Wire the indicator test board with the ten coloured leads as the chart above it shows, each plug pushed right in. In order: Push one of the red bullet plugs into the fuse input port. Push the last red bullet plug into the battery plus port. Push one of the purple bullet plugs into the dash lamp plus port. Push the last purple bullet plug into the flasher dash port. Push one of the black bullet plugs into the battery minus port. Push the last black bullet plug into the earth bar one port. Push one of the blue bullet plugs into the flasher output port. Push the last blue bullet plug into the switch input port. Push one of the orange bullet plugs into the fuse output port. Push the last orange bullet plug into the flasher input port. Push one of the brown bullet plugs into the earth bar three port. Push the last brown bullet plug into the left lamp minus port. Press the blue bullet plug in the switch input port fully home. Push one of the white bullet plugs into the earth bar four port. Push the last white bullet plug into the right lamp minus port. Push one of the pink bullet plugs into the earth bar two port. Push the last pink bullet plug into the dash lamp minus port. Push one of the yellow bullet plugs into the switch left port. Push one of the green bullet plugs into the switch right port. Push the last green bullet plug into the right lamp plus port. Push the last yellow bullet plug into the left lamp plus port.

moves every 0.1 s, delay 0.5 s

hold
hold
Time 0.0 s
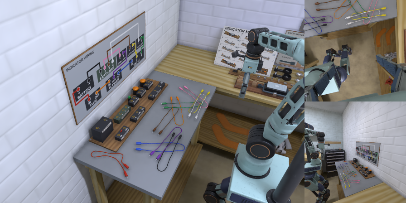C539 R613680499501600501539499592138e635599414

Re509502502
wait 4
B500498500
B501494500
B502488500
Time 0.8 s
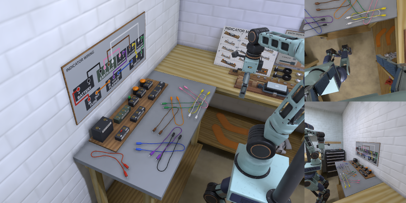C539 R613680499500600501539499592138e637599415

B502482500
B503476500
B504472500
B504469500
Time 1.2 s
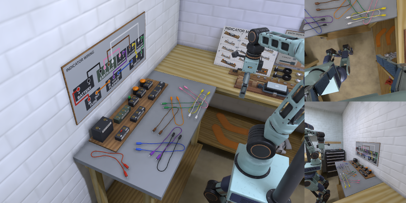C539 R613680499501600501539499592138e637599416

B504467499
B505465499
B505464500
B505465500
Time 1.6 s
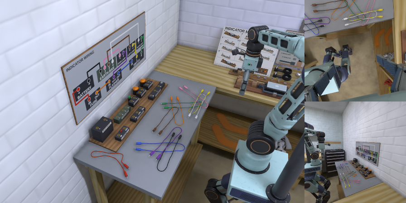C539 R616680509501600501539499592138e640599425

B504466500
B504468500
B504472500
B503475499
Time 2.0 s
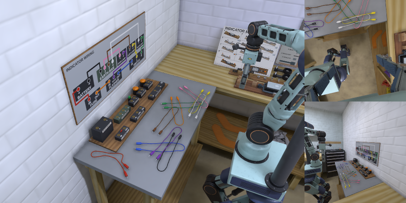C539 R620680524501600501539499592138e644599440

B502480499
B502485500
B502492500
hold
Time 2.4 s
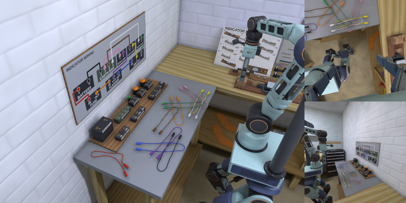C539 R624680536500600501539499592138e647599453

hold
hold
hold
R499500500500500500460
